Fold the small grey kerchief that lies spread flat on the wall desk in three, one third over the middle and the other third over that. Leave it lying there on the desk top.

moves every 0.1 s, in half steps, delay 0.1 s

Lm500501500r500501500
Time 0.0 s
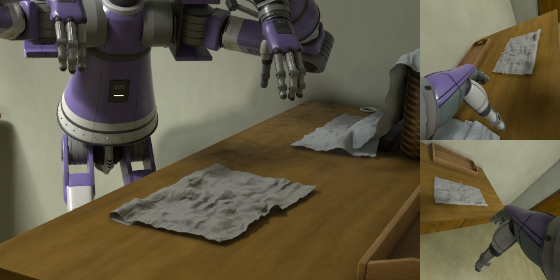C514 R436546581500600500531500405096t515488623i521606624m504606625r487607622e359527611 L534559601500600500469500595096t515512623i521394624m504394625r488393622e561548679

R511504497500502500500t500506501i500494501m500494500r500494500 L502502492500504500500t500494501i500506501m500506500r500506500
R528508494500506500500t500511501i500489501m500488500r500488500 L504506479499508497500t500489501i500511501m500512500r500512500
R546514490500510500500t500511501i500488501m500488500r500488500 L505510464500512496500t500488501i500512501m500512500r500512500
R559518486500512500500t500512500i500488500m500488500r500488500 L506512454500516496500t500487500i500512500m500512500r500512500
R567520483500514500500t500512500i500489500m500488500r500488500 L508512446498518495500t500488500i500511500m500512500r500512500
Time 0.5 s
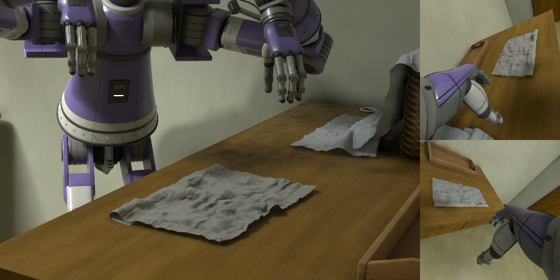C514 R443548580500600500526500403080t515499624i521594626m504595625r488595622e364526609 L534560595502600500476500597079t515501624i521406626m504406625r488406622e560549677

R576524483500516500500t500512500i500489500m500488500r500488500 L511514440498518495500t500488500i500511500m500512500r500512500
R583528483498516499500t500513500i500489500m500488500r500488500 L511518436498520495500t500487500i500511500m500512500r500512500
R589532481498518499500t500505500i500498500m500499500r500495500 L512520430498522495500t500495500i500502500m500501500r500505500
R590534479500518500500t501519498i500490499m500495499r500496500 L512522430497522492500t501481497i500510499m500505499r500504500
R592536480500518500500t500501500i500496500m500496500r500497500 L512524430497524492500t500499500i500504500m500504500r500503500
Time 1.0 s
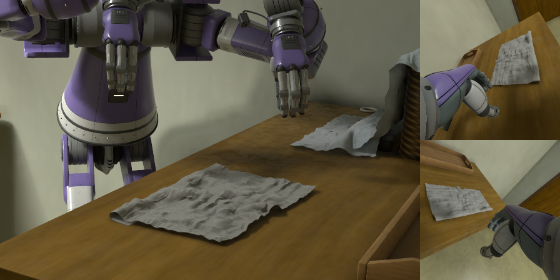C514 R464555574500600500511500401051t515515624i521580626m504581625r488579622e386527602 L537564578506600499494502600049t515484624i521420626m504419625r488421622e555550667

R593540481498518499500t500501500 L511526427497524492500t500499500
R592542480498518499500t500503500i500496500m500498500 L512526425497524494500t500494500i500505500m500502500
R587546480498518499500t500499500i500500499m500499500r500499500 L510528429497524494500t500502500i501500500m500501500
R584548481498518499500i500501500m500499500 L510532433497524492500i500499500
R575548482498518499500 L511532440497522492500
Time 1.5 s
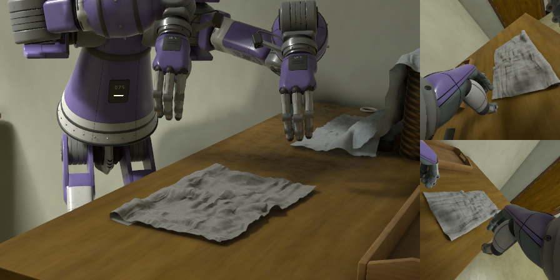C514 R488566569499600500494500400038t515521624i521573625m504576625r488576622e412529602 L540571559512599495516503599036t515477624i521427625m504425625r488424622e546550655

R566550485498516499500 L509532444497520494500
R556550488498516499500 L506532454498518495500
R544546489498514499500e558510528 L506530463498518495500
R533540492498512499500e548504525 L504526471498516495500
R523530494498510499500 L504522479498514495500
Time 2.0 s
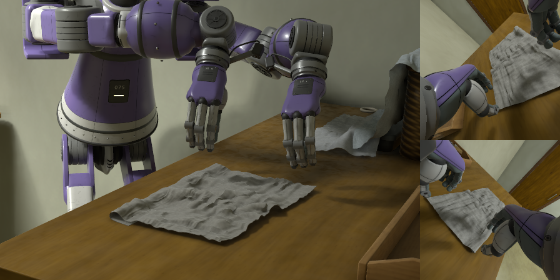C514 R503579565499600500480500402041t515519624i521576625m504575625r488576622e433534609 L542580547516598492534502594041t515482624i521425625m504425625r488424622e535547645

R513520496500508500500 L502512488499510497500
R505510498
hold
hold
L500504500
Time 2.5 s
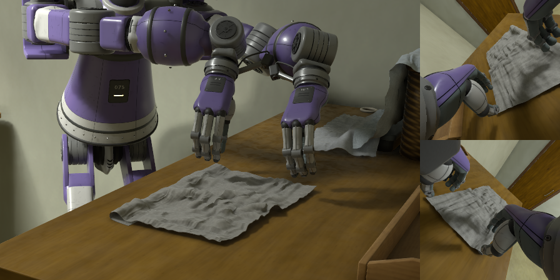C514 R505582565499600500475499403041t515519624i521576625m504575625r488576622e439535612 L542582544517598490539502592041t515482624i521425625m504425625r488424622e530545641

R498508499 L497510501
R497518501 L495518502
R497526501 L496524503
R497528501 L497528501
R498528499 L497528501
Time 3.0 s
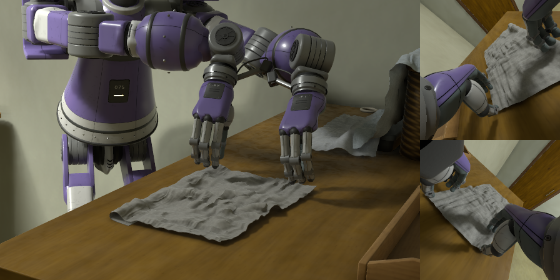C514 R505586565499600499475499403041t515519624i521576625m504575625r488576622e439537611 L542586545517598490539502592041t515482624i521425625m504425625r488424622e531547642

R500524500 L498526499501500503500
R500520500 L500520500
R500516500 L498514499
R500508500 L500508500
hold
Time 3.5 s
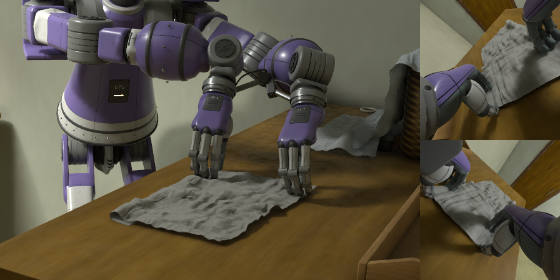C514 R505591565499600499475499403041t515519624i521575625m504575625r488576622e439540611 L541591545516598491539502592042t515482624i521425625m504425625r488424622e530550642

Lt500500501
hold
R500504500501500498500t500502500i500497500m500498500r500497500 Lt500498500i500503500m500503500r500503500
R499504497t500504500i500495500m500496500r500495500 L501506498t500495500i500505500m500505500r500505500
R498506495i500495500r500495500 L500506496498500499500i500505500m500505500r500505500
R499506493t500504500i500495500m500496500r500495500 L499506493i500505500m500505500r500505500
R499506493t500504500i500495500m500496501r500495500 L499506493497500501500t501495500i500506500m500505500r500505500
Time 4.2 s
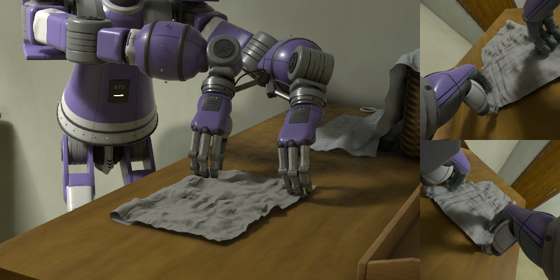C514 R505591564500600499475499403036t515521624i521572625m504572625r488572622e438540611 L541591544516598490539503592035t514479624i521428626m504429625r488428622e529550642

R499506493t500504500i500495500m500496501r500495500 L499508493i500505500m500505500r500505500
R499506493t500504500i500494500m500496501r500495500 L499508493497500501500t501494500i500506500m500505500r500505500
R499506493t500504500i500494500m500496500r500495500 L497508492t501493500i500506500m500505500r500505500
R501506494t500504500i500494500m500495500r500495500 L497508492497500501500t501493500i500506500m500505500r500505500
R501506494t500505500i500494500m500496500r500495500 L497508492t501492500i500506500m500505500r500505500
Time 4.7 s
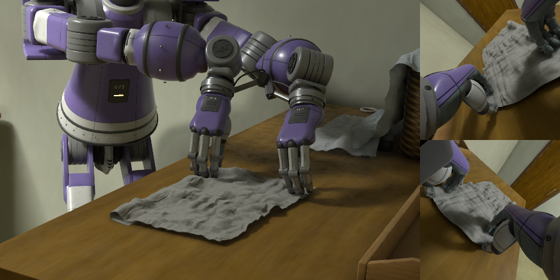C514 R504591563500600499475499403025t515525624i521564626m504565625r488564622e438540611 L541591543516598489539504592025t514477625i521437626m504437625r488436622e528549641

R499506493t500505500i500494500m500496501r500494500 L499508493497500501500t502491499i500506500m500505500r500505500
R499506493t500506500i500494500m500496501r500494500 L497508492t502491499i500506500m500505500r500505500
R497506492t500506500i500494500m500496501r500494500 L497508492496500503500t502491499i500506500m500505500r500505500
R499506493t500506500i500494500m500495500r500494500 L497508492i500507500m500505500r500505500
R499506493t500506500i500493499m500495500r500494500 L499508493t501494500i500507499m500505500r500505500
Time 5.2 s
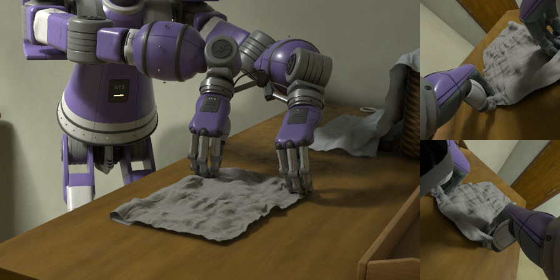C514 R504591561500600499475499403011t515531625i521555626m504558625r488555622e438540611 L540591542515598487539506592009t514469625i521446626m504444625r488443622e527549640

Rt500506500i500493499m500495500r500494500 Lt501494500m500505500r500505500
R500504496t500507499m500495500r500495499 L498506495t501493500m500505500r500506500
R500494500t500509499m500495500 L500494500499500502500t502492500m500505500r500505500
R503482508t500508499m500495500 L503482506501500503500t502491499
R507474526t500508498i500497499m500499499 L511474526503500504500i500501500m500502499
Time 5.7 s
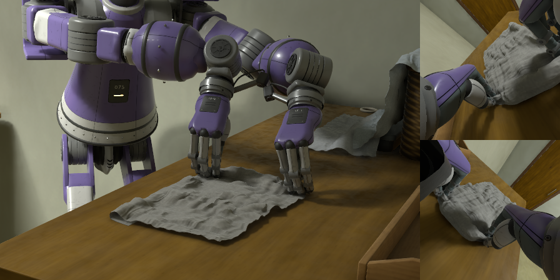C514 R504591560500600500475500403000t515535626i521548625m504551626r487547621e439539611 L540591541515598486539507592000t514464626i521451625m504450626r488451622e527548640

R512476547t501513496i499494498m500497498 L514474546503502506500t501489497i500505499m500504498
R517484563t502518494i499492497m500496497 L520486562503502506500t502485495i499508497m500505497e570526557
R520492569m500495498 L521494567504500505500t502483494i499509496
R522496575 L522500575506500505500m501505497
R522498579 L522498579505500507500
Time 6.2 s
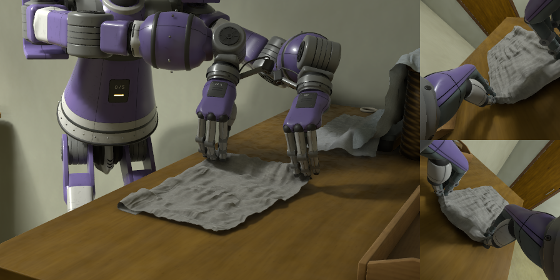C514 R507586573500600499475499403000t514537625i522549625m504550625r487547621e439536611 L544586553511599489539506592000t515462625i522450626m503452626r488453622e541553651

R522500584 L525500583505500507500
R522502584 L527502582508500506500
R522504584 L526504581508502506500
R522502579 L524502576506502505500
R520502574e531494523 L523502573506500505500
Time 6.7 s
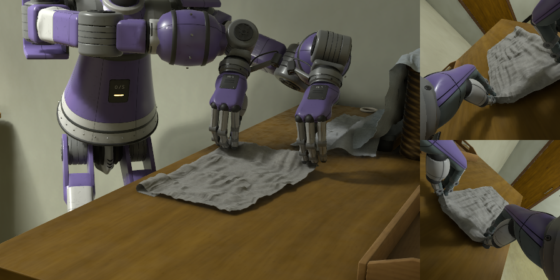C514 R513586594500600499475499403000t514537625i522549625m504549626r487547621e444536615 L550586574506600494539503592000t515461625i522449626m504451626r488453622e554559669

R520502569e526490523 L523500568505500507500e529496560
R516502560502500501500 L519502559505500507500
R514500552 L517500549504500505500
R509502539 L510504537505500503500
R507500526 L509500527504500505500
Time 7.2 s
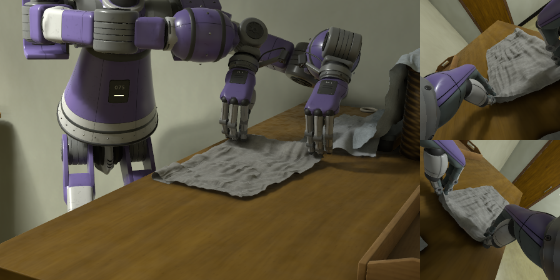C514 R518586611500600500475500403000t514537625i522549625m504549626r488547621e451535621 L555586591502600498539501592000t515461625i522449626m504451626r488453622e561558683

R504500513 L504500513
hold
R500500500 L500502500
hold
R498498499 L498498499
R494490490 L494488490
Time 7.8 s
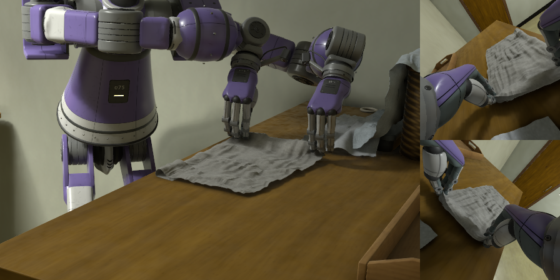C514 R519586615500600500475500403000t514537625i522549625m504549626r487547621e452536622 L556586595500600500539500592000t515461625i522449626m504451626r488453622e562558686

R486478479e482476486 L486478479
R479472467e476466481 L476472467
R473476461e472472476 L471476460
R468484454 L467484451
R466490448 L462490447
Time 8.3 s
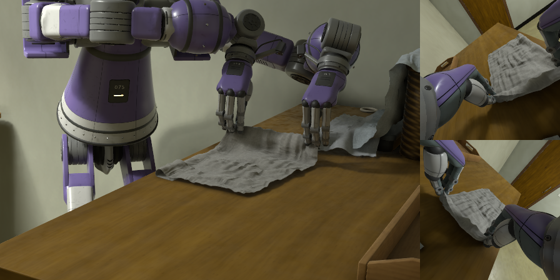C514 R515582609500600500475500403000t514537625i522549625m504549626r488547621e448530618 L552581589500600500539500592000t515461625i522449626m504451626r488453622e560557679

R465500446 L462500444e474492450
R464514448 L462514447
R467522451 L465522450
R469530455e467530476 L467530456
R474530464 L473528461
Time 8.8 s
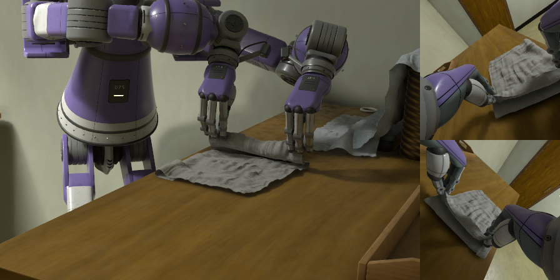C514 R506583596500600500475500403000t514537625i522549625m504549626r488547621e437530611 L542583575500600500539500592000t515461625i522449626m504451626r488453622e553557666

R479530471 L478528468
R485524477 L484524478
R489518486 L489520486t501485495i498509497
R494510490t501510497i499498499m500502499r500505501 L494512490t501492497i499504499m500500499r499495500
R495504493t501499499i500512502m500511500r500512501 L495504493t500503498i499493500m500489499r499485501
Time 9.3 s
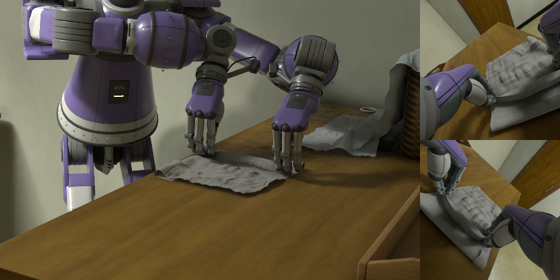C514 R501589589500600500475500403000t514537625i522549625m504549626r488547621e432535608 L537589568500600500539500592000t515461625i522449626m504451626r488453622e548559660

R495498493t501491499i499516501m500514500r500516501 L495498493t500511499i499485500m500484500r500483500
R495496493t501489499i500519501m500515500r500511500 L495496493t500513499i499483500m500485499r501489500
R495496493i500512498r500509499 L495496493t500510500i500488499m500490500r501492499
R497496494t500496500i500506499m500504500r500506499 L497496494t500504500i500496499
R497498496i500501499r500504500 L497498496
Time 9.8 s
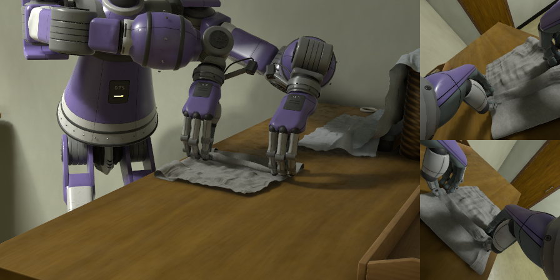C514 R499589587500600500475500403023t515528624i521566626m504566625r487563622e430535607 L535589566500600500539500592023t515473624i521433626m504435625r488436622e547559658

hold
hold
R500500500
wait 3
R496486491500502500500t500494500i500506500m500506500r500506500 L495486493501502498500t500507500i500493500m500493500r500493500
R488470480500504500500t500492500i500508500m500508500r500509500 L487470482499506497500t500508500i500492500m500492500r500492500
R476464463500508500500 L472464467499508497500r500493500
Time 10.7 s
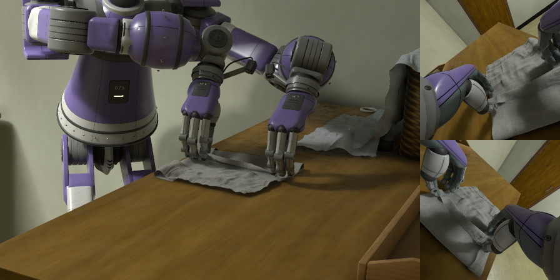C514 R499588586500600500475500403027t515526624i521568625m504568625r487568622e430534607 L535588565500600500540500592028t515474624i521432625m504432625r488432621e546558657

R467470451500508500500 L464470457499508497500
R463480440501510498500r500501500 L458478447499506497500
R460488434501510498500 L453488442499508497500
R459494436500510500500 L453496442499508497500
R464500443500508500500 L458500447498508499500
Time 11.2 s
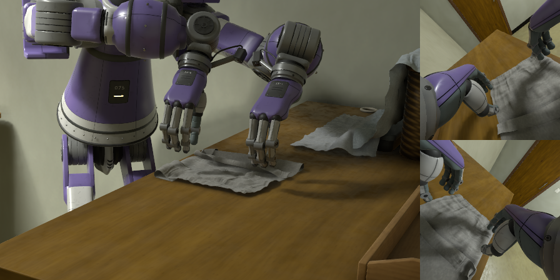C514 R490581572500600501467501406041t515519624i521575625m504575625r487576622e423531604 L525581553502600500546499589041t515481624i521425625m504425625r488425621e534550645

R473504457500508500500 L468504458498506499500
R479506467500506500500 L477506470496504498500
R489504483 L489504486
hold
R502500501
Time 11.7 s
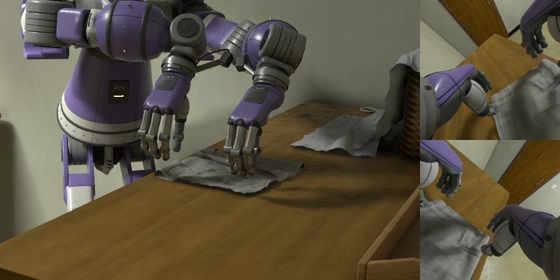C514 R483582562500600501462501408041t515519624i521575625m504575625r487576622e419531603 L517582544503600498550500586041t515481624i521425625m504425625r488425621e520543636

hold
R500502500500502500500 L500502500
R500510500 L500510500
R501518503 L500518500
R501526503 L500526500
